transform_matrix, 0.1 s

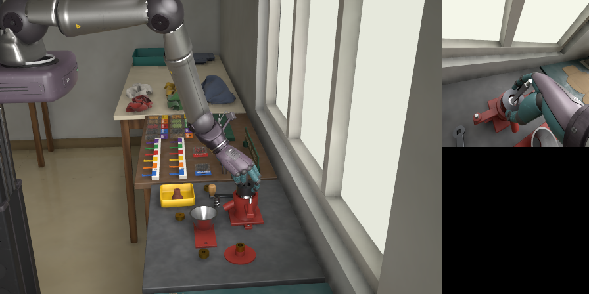R 628 21 117, 20 21 -96, 70 -71 0, 51, tips 15 15 124, 24 80 125, 6 81 125, -10 42 56, -22 42 51. Base. Camera 423 -1215 751, 10 92 -38, 99 -10 0
matrix: 0.681 0.704 0.202 0.628 0.673 -0.710 0.206 0.021 0.289 -0.004 -0.957 0.117; gripper: 0.051; thumb: 0.015 0.015 0.124; index: 0.024 0.080 0.125; middle: 0.006 0.081 0.125; ring: -0.010 0.042 0.056; little: -0.022 0.042 0.051
base: 0.000 0.000 0.000

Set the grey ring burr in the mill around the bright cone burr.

matrix: 0.680 0.704 0.203 0.628 0.673 -0.710 0.206 0.022 0.289 -0.004 -0.957 0.110; gripper: 0.036; thumb: 0.016 0.032 0.122; index: 0.023 0.071 0.125; middle: 0.006 0.072 0.123; little: -0.021 0.042 0.051
